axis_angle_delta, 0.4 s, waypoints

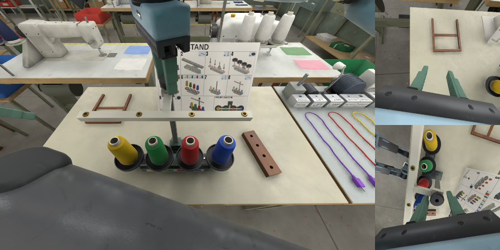R 415 129 1070, 2 1 -100, 71 70 2, 44. L 300 544 955, 50 2 -87, 4 -100 0, 46. Base. Head 17 53. Camera 210 22 1220, 57 17 -80, 29 -96 0

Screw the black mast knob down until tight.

right position: 0.0 0.0 -0.1; rotation: -0.02 -0.01 1.00 47.4
left position: 0.0 0.0 0.0
base: 0.0 0.0 0.0
